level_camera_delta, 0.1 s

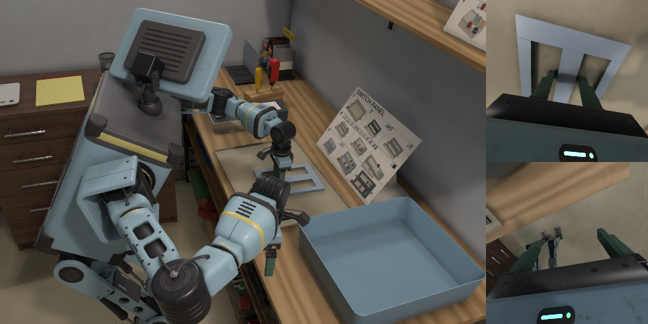R 88 833 749, 0 100 0, 13 0 -99, 110. L 173 1004 1279, 1 100 0, -24 0 97, 48. Base. Camera 1027, 2 59 81, 100 -4 0

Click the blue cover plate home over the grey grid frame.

R500500500 L500500500500500500460
